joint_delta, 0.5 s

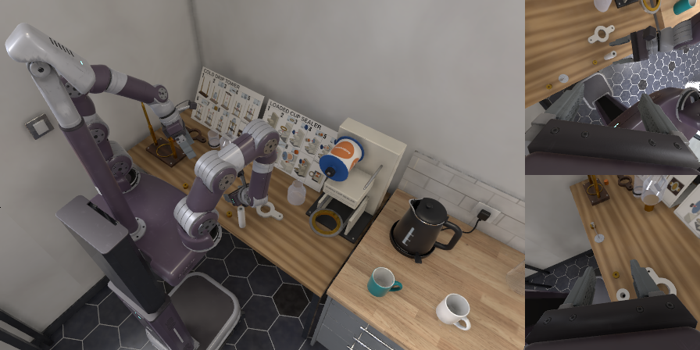R joints 15 33 35 123 -77 -48 165, 332 -96 213, 22 69 -69, 95 -31 -1, 60. L joints -13 -7 -2 142 37 43 129, 281 42 437, 6 -43 -90, -62 -73 30, 94. Torso joints 917. Base. Camera -286 -684 1352, 52 37 -77, 58 -82 -1

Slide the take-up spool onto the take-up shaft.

R489497502501511500500500 L514499501501503506485500 B496454472
